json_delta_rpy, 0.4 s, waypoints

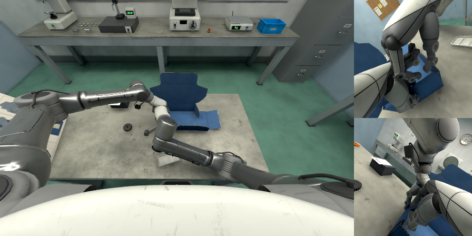R 511 104 99, 30 10 -95, 92 23 31, 2, tips 17 36 122, 19 62 124, 7 47 80, -11 44 71. L 562 102 52, -1 5 -100, 1 100 5, 9, tips 16 -37 132, 25 -61 132, 7 -62 131, -11 -46 61. Base. Head 0 56. Camera 120 1 677, 56 0 -83, 0 -100 0

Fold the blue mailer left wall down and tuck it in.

{"right": {"position": {"x": 2.3, "y": -1.1, "z": -20.4}, "rotation": {"roll": -0.5, "pitch": 1.2, "yaw": 0.3}, "grip": 0.00, "thumb": {"thumb_x": 1.5, "thumb_y": 7.9, "thumb_z": 0.0}, "index": {"index_x": 0.3, "index_y": -6.7, "index_z": -0.8}, "middle": {"middle_x": -0.2, "middle_y": 0.3, "middle_z": -0.2}, "ring": {"ring_x": 0.6, "ring_y": 0.4, "ring_z": 0.5}}, "left": {"position": {"x": -1.8, "y": 1.9, "z": -16.8}, "rotation": {"roll": 1.4, "pitch": -0.5, "yaw": 0.0}, "grip": 0.00, "thumb": {"thumb_x": 4.4, "thumb_y": -37.0, "thumb_z": -18.3}, "index": {"index_x": -1.9, "index_y": 11.8, "index_z": -4.5}, "middle": {"middle_x": -0.9, "middle_y": 11.0, "middle_z": -4.0}, "ring": {"ring_x": 0.0, "ring_y": 0.0, "ring_z": -0.1}}, "base": {"forward": 0.0, "left": -0.1, "turn_left": 0.0}}
